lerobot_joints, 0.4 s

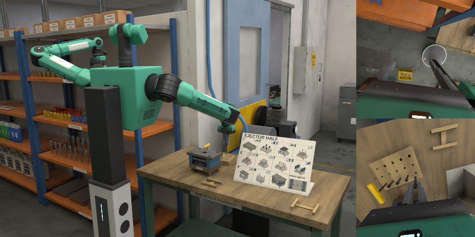R joints 60 26 -70 60 -116 81 35, 720 -230 158, 1 0 -100, -6 -100 0, 12. L joints 42 123 -18 120 125 -100 17, 301 504 642, 0 0 -100, 0 -100 0, 110. Torso joints 866. Base. Camera -1069 -1122 773, 79 57 -22, 58 -82 -4
{"right_j1.pos": 60.4, "right_j2.pos": 25.6, "right_j3.pos": -70.1, "right_j4.pos": 59.8, "right_j5.pos": -116.3, "right_j6.pos": 81.4, "right_j7.pos": 34.9, "right_grip.pos": 11, "left_j1.pos": 41.7, "left_j2.pos": 122.5, "left_j3.pos": -18.0, "left_j4.pos": 120.2, "left_j5.pos": 125.2, "left_j6.pos": -100.1, "left_j7.pos": 16.5, "left_grip.pos": 100, "t1.pos": 866.0, "forward.pos": 0.0, "left.pos": 0.0, "turn_left.pos": 0.0}

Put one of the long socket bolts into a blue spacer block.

{"right_j1.pos": 60.4, "right_j2.pos": 28.3, "right_j3.pos": -70.2, "right_j4.pos": 75.6, "right_j5.pos": -116.4, "right_j6.pos": 87.7, "right_j7.pos": 46.5, "right_grip.pos": 0, "left_j1.pos": 41.7, "left_j2.pos": 122.5, "left_j3.pos": -18.0, "left_j4.pos": 120.2, "left_j5.pos": 125.2, "left_j6.pos": -100.1, "left_j7.pos": 16.5, "left_grip.pos": 100, "t1.pos": 866.0, "forward.pos": 0.0, "left.pos": 0.2, "turn_left.pos": 0.0}
